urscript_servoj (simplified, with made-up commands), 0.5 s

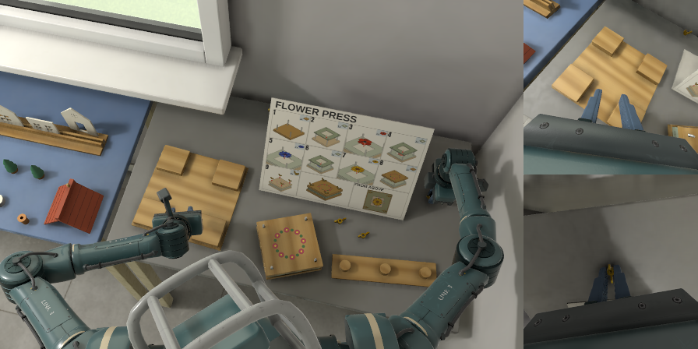R joints 71 52 -94 45 96 -68 -89, 515 -521 17, -1 0 -100, -99 16 1, 12. L joints 66 44 -92 122 27 -80 -93, 470 149 106, 62 2 -78, 4 -100 0, 32. Torso joints 390. Base. Camera -32 -28 1358, 43 -2 -90, -5 -100 0
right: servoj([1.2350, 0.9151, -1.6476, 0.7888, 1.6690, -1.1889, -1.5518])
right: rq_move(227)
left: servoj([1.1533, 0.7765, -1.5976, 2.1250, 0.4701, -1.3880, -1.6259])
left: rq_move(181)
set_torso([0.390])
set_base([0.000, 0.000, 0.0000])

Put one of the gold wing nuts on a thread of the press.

right: servoj([1.3878, 0.9653, -1.6776, 0.8496, 1.6829, -1.3111, -1.5499])
right: rq_move(235)
left: servoj([1.1515, 0.7762, -1.5988, 2.1240, 0.4673, -1.3868, -1.6248])
set_torso([0.392])
